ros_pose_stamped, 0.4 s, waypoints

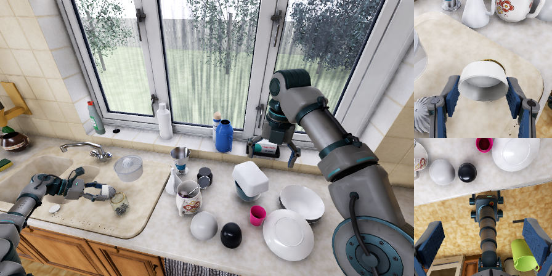R 522 25 465, 0 0 -100, 0 -100 0, 96. L 420 671 144, 58 -56 -59, -70 -71 -1, 58. Base. Camera 76 41 832, 76 30 -58, 37 -93 0
right_pose: {position: {x: 0.5225, y: 0.0255, z: 0.4648}, orientation: {x: 1.000, y: 0.000, z: -0.001, w: 0.001}}
right_gripper: {position: 0.0960}
left_pose: {position: {x: 0.4200, y: 0.6714, z: 0.1442}, orientation: {x: 0.824, y: -0.341, z: 0.419, w: 0.169}}
left_gripper: {position: 0.0578}
base: {forward: 0.0000, left: 0.0000, turn_left: 0.000}

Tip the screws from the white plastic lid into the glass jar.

right_pose: {position: {x: 0.5220, y: 0.0252, z: 0.4650}, orientation: {x: 1.000, y: 0.000, z: -0.001, w: 0.001}}
left_pose: {position: {x: 0.4227, y: 0.6655, z: 0.1404}, orientation: {x: 0.825, y: -0.341, z: 0.419, w: 0.168}}
left_gripper: {position: 0.0484}
base: {forward: 0.0000, left: -0.0002, turn_left: 0.000}
